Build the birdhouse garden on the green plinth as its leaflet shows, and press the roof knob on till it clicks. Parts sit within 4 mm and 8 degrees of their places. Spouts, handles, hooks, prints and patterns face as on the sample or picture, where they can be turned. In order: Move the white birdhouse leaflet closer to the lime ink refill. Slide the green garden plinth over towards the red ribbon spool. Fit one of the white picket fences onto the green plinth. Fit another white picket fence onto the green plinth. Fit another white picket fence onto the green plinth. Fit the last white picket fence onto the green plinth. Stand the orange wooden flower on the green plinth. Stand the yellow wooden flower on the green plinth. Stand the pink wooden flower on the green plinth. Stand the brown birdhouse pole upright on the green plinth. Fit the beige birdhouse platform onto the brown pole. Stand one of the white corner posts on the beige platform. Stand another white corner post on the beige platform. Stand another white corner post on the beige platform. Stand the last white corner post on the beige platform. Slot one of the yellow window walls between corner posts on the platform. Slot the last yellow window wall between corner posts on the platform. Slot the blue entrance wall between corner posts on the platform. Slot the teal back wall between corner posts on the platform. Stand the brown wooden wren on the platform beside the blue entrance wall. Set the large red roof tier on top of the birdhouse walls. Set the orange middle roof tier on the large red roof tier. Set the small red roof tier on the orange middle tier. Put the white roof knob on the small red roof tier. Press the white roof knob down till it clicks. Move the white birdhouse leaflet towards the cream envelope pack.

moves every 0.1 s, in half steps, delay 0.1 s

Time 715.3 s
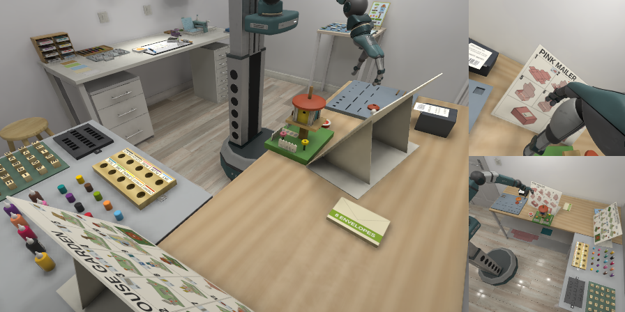C538 R622585472499600500540500408091t515494625i524600625m506600626e579487567

R595542543498482500500
R595546543498482500500
R593548543498482500500
R593548543498482500500
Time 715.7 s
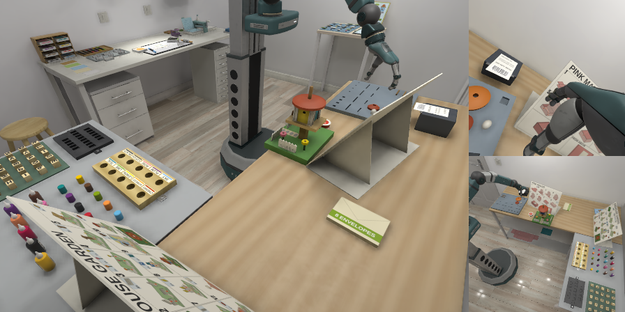C538 R642594481499600499552500415091t515494625i524600625m506600626e589494568

R591548544498484500500
R589550544498484498500
R587550543498484498500
R578548539500486500500
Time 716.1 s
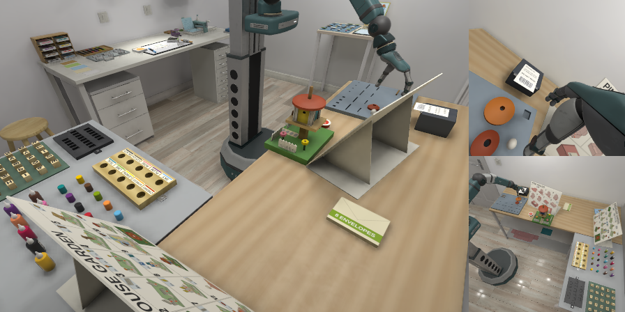C538 R661605490499600497562498422091t515494625i524600625m506600626e598503570

R564544533500488500500
R542534524
R523526513500496498500
R511516506
